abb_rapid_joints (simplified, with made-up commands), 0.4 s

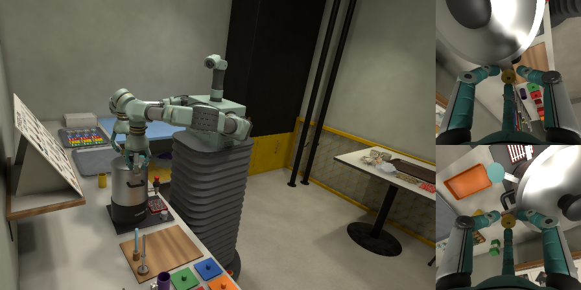R joints 86 25 -69 105 -144 141 173, 465 -94 1063, 0 0 -100, 85 52 0, 34, tips 0 -25 146, 22 13 146, -22 12 146. L joints 110 26 -105 100 -103 98 -138, 491 104 1063, 0 0 -100, -100 -5 0, 34, tips 0 25 146, 22 -13 147, -22 -13 146. Torso joints 396. Base. Camera 909 1035 1573, -63 -69 -35, -77 63 12
T_ROB_R: MoveAbsJ [85.9,25.1,-68.6,105.1,-143.6,141.3,173.3], v10, fine, tool0;
T_ROB_R: g_MoveTo 34.3;
T_ROB_R: Set_thumb [0.0,-24.8,146.1];
T_ROB_R: Set_index [21.9,12.9,146.4];
T_ROB_R: Set_middle [-22.1,12.4,146.4];
T_ROB_L: MoveAbsJ [110.4,26.3,-104.9,99.5,-103.1,98.4,-137.9], v10, fine, tool0;
T_ROB_L: g_MoveTo 34.1;
T_ROB_L: Set_thumb [0.0,24.9,146.5];
T_ROB_L: Set_index [21.6,-12.8,146.5];
T_ROB_L: Set_middle [-21.8,-12.7,146.2];
Set_torso [396.4];
Set_base [0.0,0.0,0.0];

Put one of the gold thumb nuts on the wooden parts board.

T_ROB_R: MoveAbsJ [86.0,25.0,-68.9,104.9,-143.3,141.0,172.2], v10, fine, tool0;
T_ROB_R: g_MoveTo 15.3;
T_ROB_R: Set_thumb [0.0,-16.8,145.2];
T_ROB_R: Set_index [13.2,7.6,144.4];
T_ROB_R: Set_middle [-12.9,7.7,144.4];
T_ROB_L: MoveAbsJ [110.4,26.4,-104.9,99.4,-103.2,98.5,-137.2], v10, fine, tool0;
T_ROB_L: g_MoveTo 22.6;
T_ROB_L: Set_thumb [0.0,17.7,146.5];
T_ROB_L: Set_index [16.5,-9.4,146.5];
T_ROB_L: Set_middle [-17.1,-10.2,146.3];
Set_base [0.0,-0.1,0.0];
